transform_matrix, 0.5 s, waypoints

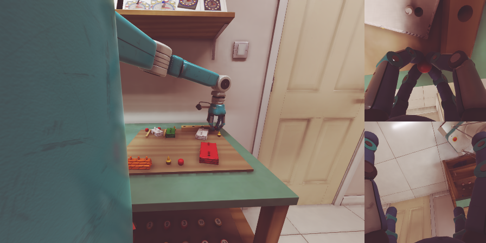R 275 -390 1247, 0 0 -100, 0 100 0, 126, tips 0 -73 123, 72 0 123, 0 72 123, -72 0 123. L 559 497 838, 5 11 -99, -25 96 9, 11, tips 0 11 122, 12 0 123, 0 -13 122, -12 0 122. Base. Head 60 16. Camera 125 80 1036, 49 83 -28, 86 -51 0
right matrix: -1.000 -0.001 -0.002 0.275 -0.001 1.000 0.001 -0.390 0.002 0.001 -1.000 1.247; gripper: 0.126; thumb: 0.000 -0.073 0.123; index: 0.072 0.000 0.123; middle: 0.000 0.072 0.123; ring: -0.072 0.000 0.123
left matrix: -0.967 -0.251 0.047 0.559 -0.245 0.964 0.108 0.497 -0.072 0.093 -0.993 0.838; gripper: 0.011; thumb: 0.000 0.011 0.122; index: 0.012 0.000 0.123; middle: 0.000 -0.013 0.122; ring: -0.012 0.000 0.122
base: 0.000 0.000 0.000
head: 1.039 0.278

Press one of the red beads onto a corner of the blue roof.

right matrix: -1.000 -0.001 -0.001 0.274 -0.001 1.000 0.000 -0.390 0.001 0.000 -1.000 1.247
left matrix: -0.776 -0.630 0.016 0.396 -0.625 0.773 0.111 0.588 -0.082 0.076 -0.994 0.892; gripper: 0.000; thumb: 0.000 -0.010 0.108; index: -0.017 0.000 0.102; middle: 0.000 0.016 0.101; ring: 0.018 0.000 0.100
head: 1.037 0.279
